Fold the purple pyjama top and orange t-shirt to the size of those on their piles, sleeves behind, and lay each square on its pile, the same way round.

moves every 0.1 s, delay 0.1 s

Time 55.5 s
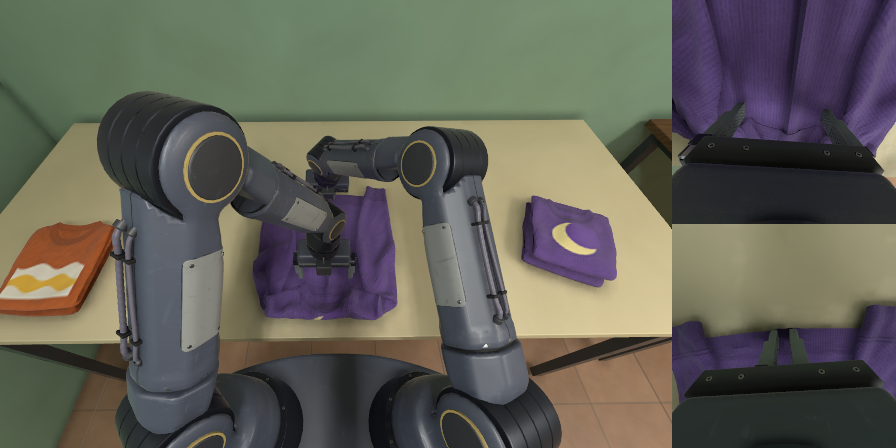C554 R494667397500595531600500500015e535569327 L493667334500600500600500500110e465542302 E500554

hold
R500503499
hold
R500503499500500500497
hold
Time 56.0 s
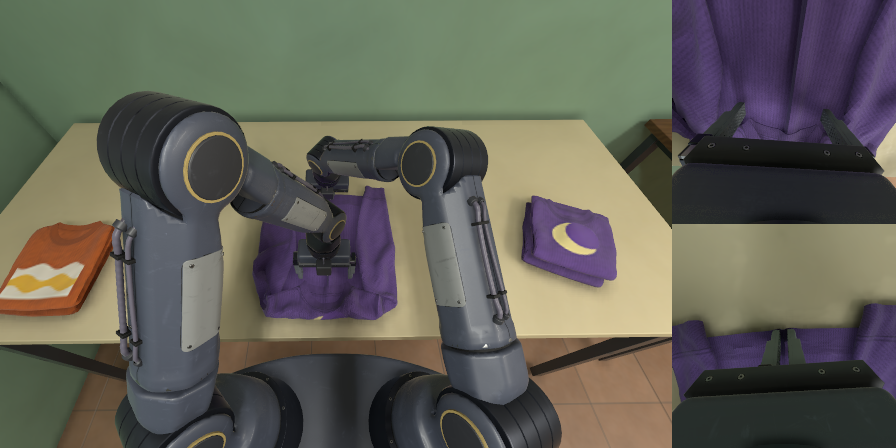C554 R494667397500595532600501500004e535569327 L493667334500600500600500500110e465542302 E500554

R500503498499500500503
hold
R500503499500500500495
hold
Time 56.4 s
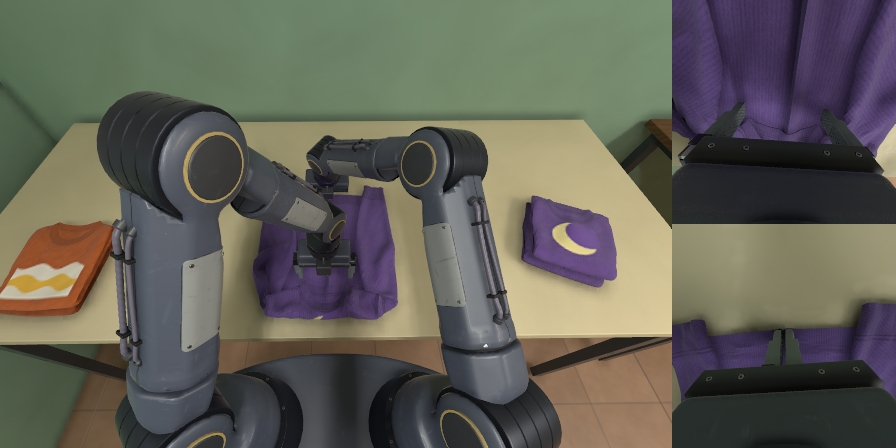C554 R494667397499595531600501500005e535569327 L493667334500600500600500500110e465542302 E500554

hold
hold
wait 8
R501501502
R501500505499500499500
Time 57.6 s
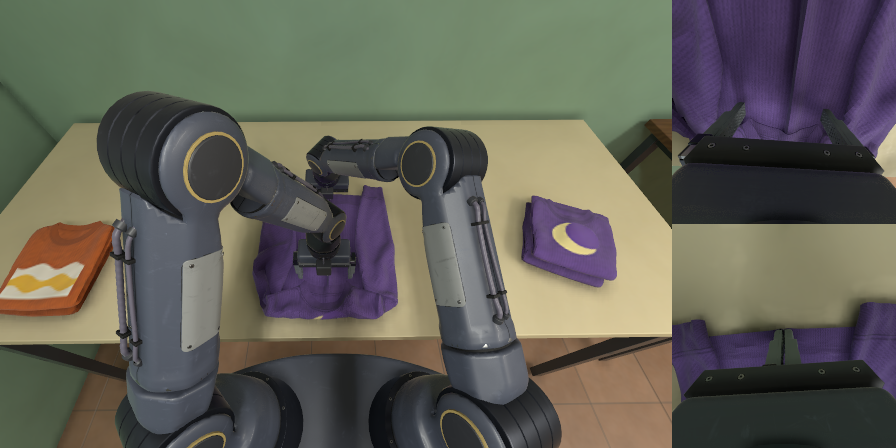C554 R494667397499595531600501500002e535569327 L493667334500600500600500500110e465542302 E500554

R501498510
R500497513
R501498515
R500499515
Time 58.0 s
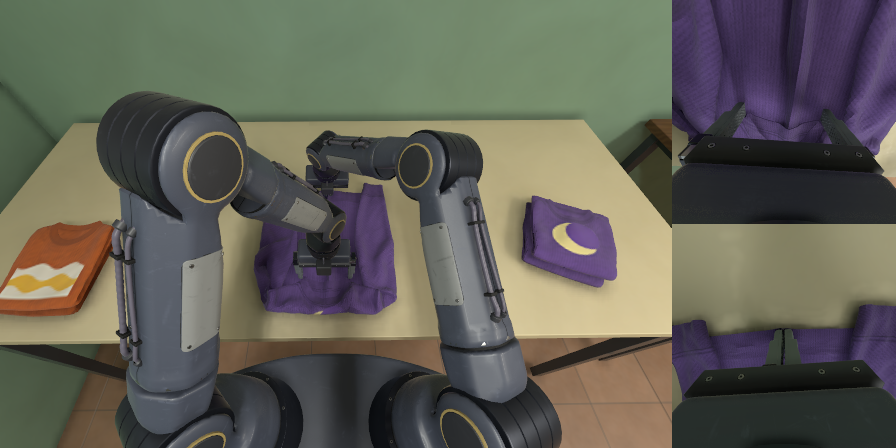C554 R494666403500595530600500500002e535573329 L493667333500600500600500500110e465542301 E500554

R500499516
R500499516
R500499515
R500499515
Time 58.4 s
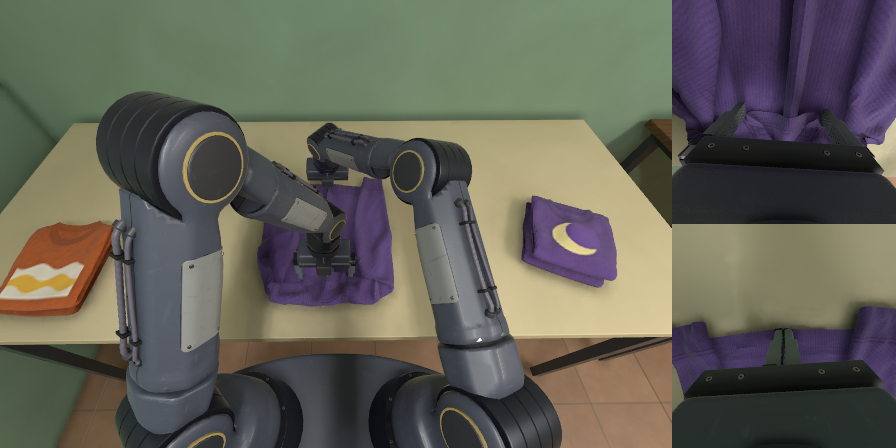C554 R494666409500595530600500500002e534579332 L493667333500600500600500500110e465542301 E500554

R500500516
R500499516
R500499516
R500499515
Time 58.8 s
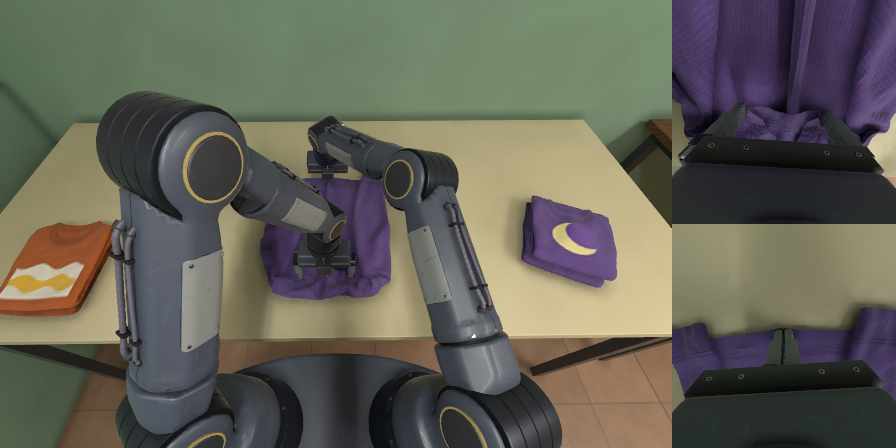C554 R494666417500595530600500500002e531587334 L493667333500600500600500500110e465542301 E500554

R500500513
R500500509
R500499505
hold
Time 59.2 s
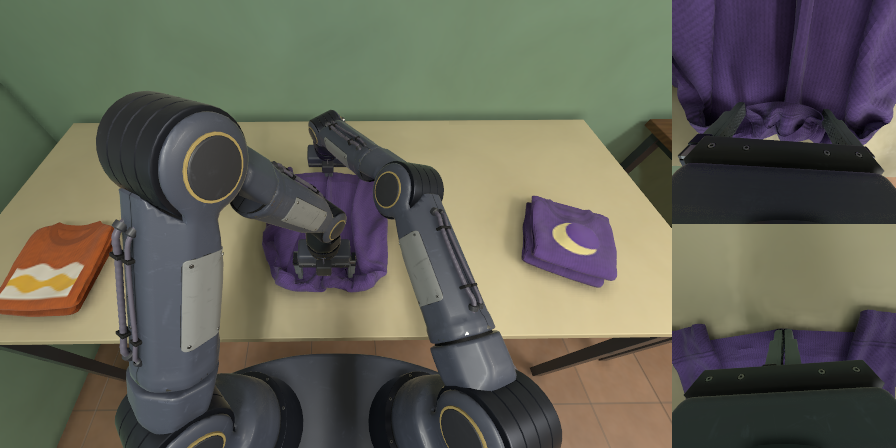C554 R494667421500595530600500500002e529593335 L493667333500600500600500500110e465542301 E500554

hold
hold
hold
L500500496
L500500492
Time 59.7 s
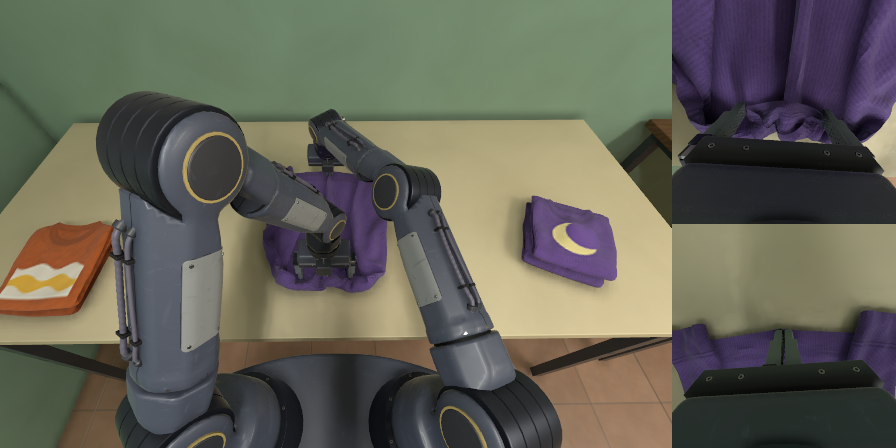C554 R494666421500595530600500500002e529593335 L493667332500600500600500500110e465542301 E500554

L500499488
L500499485500500499500
L500499484
L500500484
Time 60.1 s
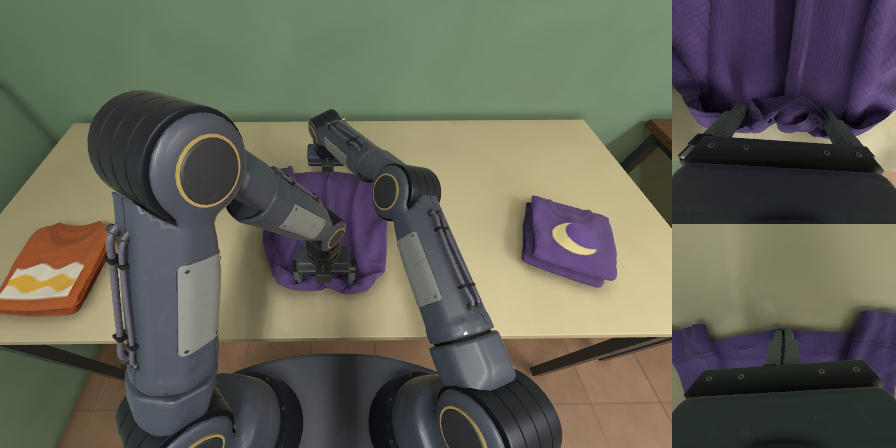C554 R494666421500595530600500500002e529593335 L493667328501600500600499500110e465540299 E500554

L500500483
L500500484
L500499484
L500499483
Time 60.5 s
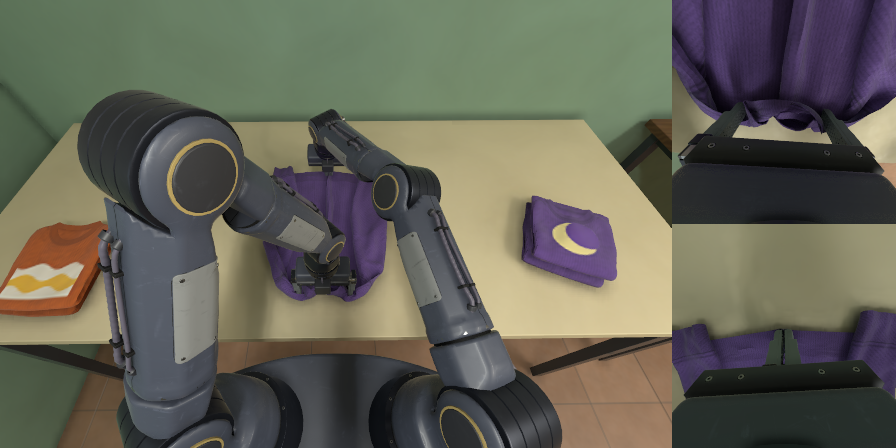C554 R494666421500595530600500500002e529593335 L493667320501600500600499500110e466539295 E500554

L500500483
L500500483
L501500484
L501499484
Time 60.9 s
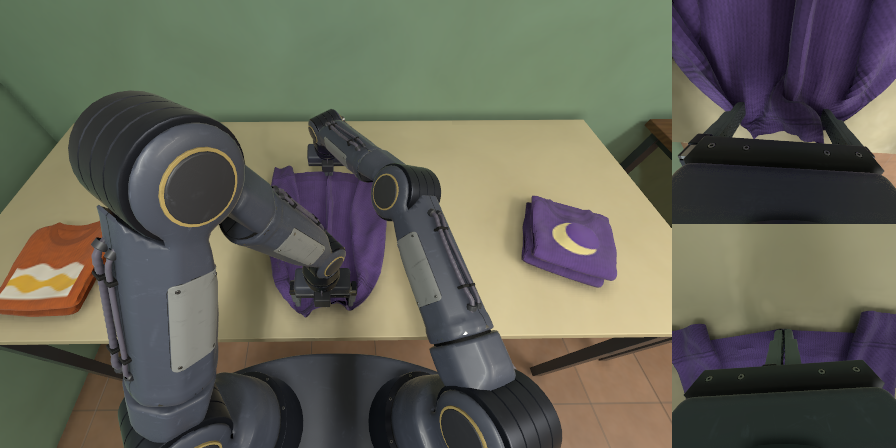C554 R494666421500595530600500500002e529593335 L493667314501600500600499500110e467537292 E500554

L500499484
L500499484
L500500484
L500500484
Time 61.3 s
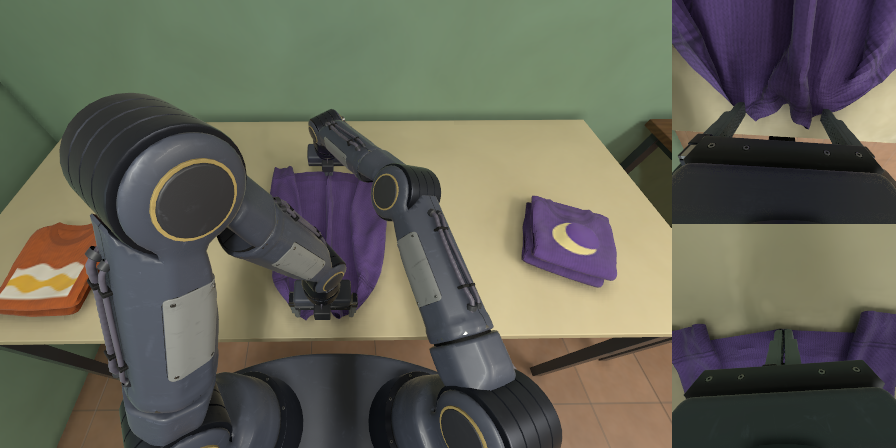C554 R494666421500595530600500500002e529593335 L493667308501600500600499500110e469536289 E500554

L500500487
L500500491
L500500494
hold
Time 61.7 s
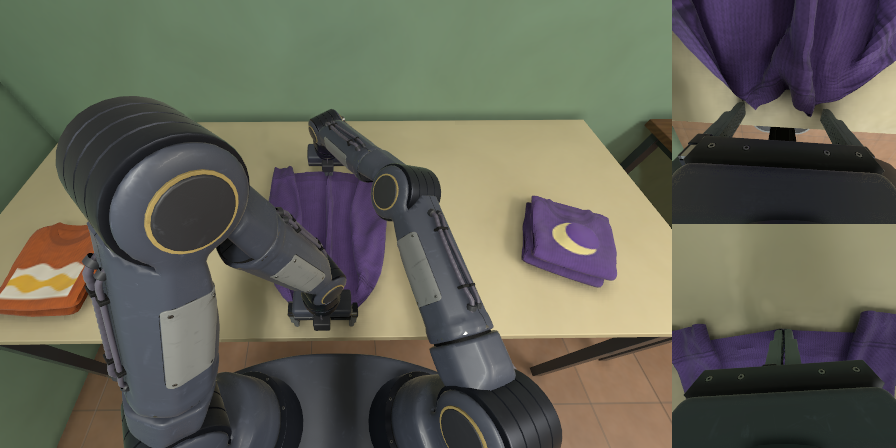C554 R494666421500595530600500500002e529593335 L493667304500600500600500500110e469536287 E500554

L500499499
hold
L500498500500500500490
L500489499
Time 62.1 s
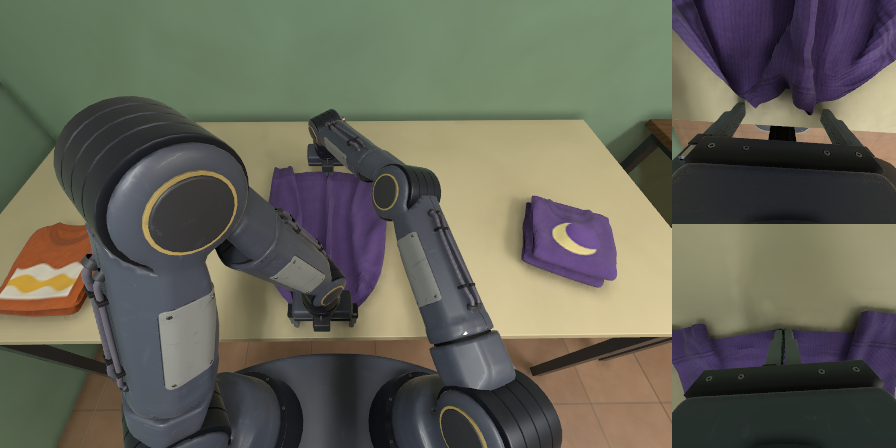C554 R494666421500595530600500500002e529593335 L493667304501600500600499500110e469535287 E500554

L498478499500500500474
L494468500
L489464500500500501488
L479464502
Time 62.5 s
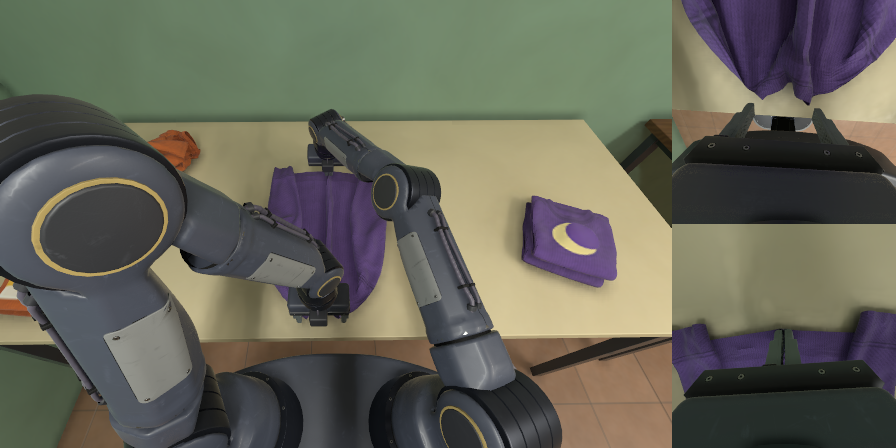C554 R494666421500595530600500500002e529593335 L490655304500600500600500500074e456530278 E500554

L470468503500500500490
L461472505
L455475506500500501489
L453478507
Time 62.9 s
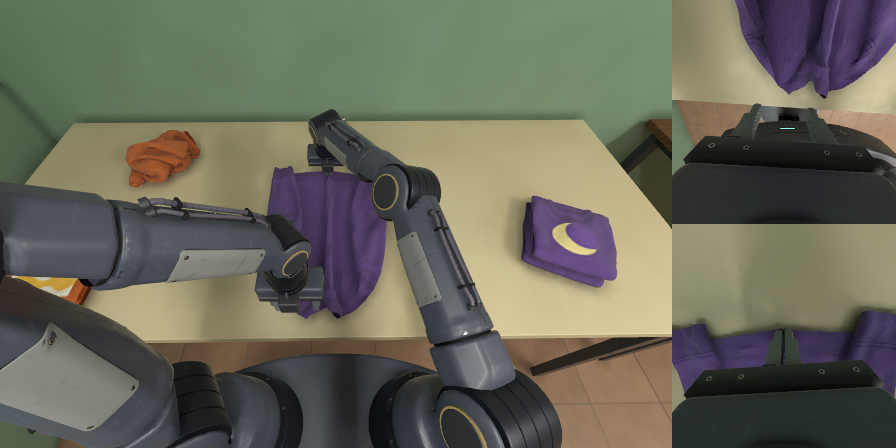C554 R494666421500595530600500500002e529593335 L475643307501600500600499500053e435529267 E500554

L453481508500500501487
L455485509
L457487509500500501493
L465491508
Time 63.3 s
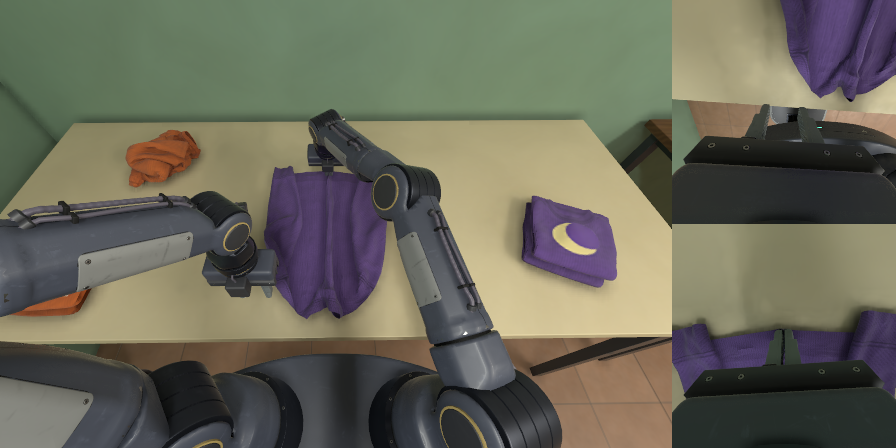C554 R494666421500595530600500500002e529593335 L456636310501600500600499500033e421531257 E500554

L474494506
L486497504
hold
hold
